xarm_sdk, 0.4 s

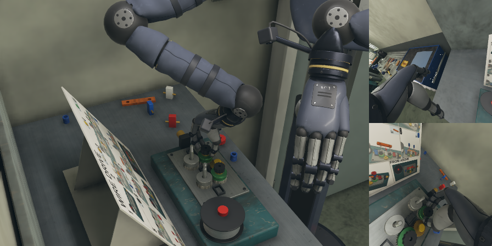R 226 -293 976, 0 1 -100, -56 -83 -1, 29, tips 15 25 124, 24 68 125, 6 69 125, -10 41 60, -21 40 55. L 503 -78 1239, 0 0 -100, -100 0 0, 96, tips 15 12 123, 21 -106 124, 4 -106 125, -13 -107 122, -28 -104 102. Camera 1074 -126 1739, -76 -20 -62, -26 97 0
right.set_servo_cartesian([226.0, -293.1, 975.6, -179.5, 0.4, -33.7])
right.set_gripper_position(255)
right.move_thumb(14.9, 24.6, 124.3)
right.move_index(24.3, 68.5, 124.9)
right.move_middle(5.8, 68.5, 124.7)
right.move_ring(-9.9, 40.8, 60.0)
right.move_little(-21.3, 39.8, 55.3)
left.set_servo_cartesian([502.6, -77.8, 1238.9, -180.0, 0.0, -90.0])
left.set_gripper_position(850)
left.move_thumb(15.0, 12.0, 123.1)
left.move_index(21.1, -105.6, 124.2)
left.move_middle(4.0, -106.2, 125.3)
left.move_ring(-12.6, -106.9, 121.5)
left.move_little(-28.2, -104.4, 102.2)

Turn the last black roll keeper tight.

right.set_servo_cartesian([225.8, -292.4, 976.1, -179.6, 0.1, -1.1])
right.set_gripper_position(71)
right.move_thumb(14.9, 27.1, 124.6)
right.move_index(23.9, 61.7, 125.5)
right.move_middle(6.3, 62.3, 125.2)
right.move_ring(-10.3, 40.4, 66.3)
right.move_little(-20.8, 38.6, 59.8)
left.set_servo_cartesian([502.8, -77.9, 1238.7, -180.0, 0.0, -90.0])
